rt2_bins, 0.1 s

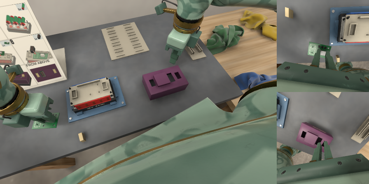R 334 -289 123, -1 0 -100, 50 -86 0, 9. L 350 153 80, -1 0 -100, -43 -90 0, 17. Base. Head -29 62. Camera 116 -30 472, 41 -23 -88, -48 -88 0

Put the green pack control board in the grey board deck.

0 128 128 128 128 128 128 233 134 104 136 128 128 138 234 128 128 128 128 128
